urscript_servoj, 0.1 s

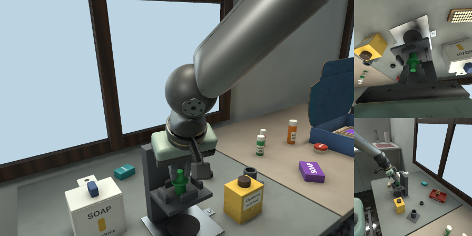R joints -22 -1 6 135 -40 33 74, 418 112 144, 45 -16 -88, 26 97 -5, 19. Torso joints 411. Camera 38 348 413, 81 -50 -31, -54 -84 -4
servoj([-0.3759, -0.0227, 0.1109, 2.3575, -0.7044, 0.5722, 1.2917])
rq_move(211)
set_torso([0.411])

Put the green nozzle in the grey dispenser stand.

servoj([-0.3746, -0.0007, 0.1129, 2.3719, -0.7472, 0.5446, 1.3400])
rq_move(231)
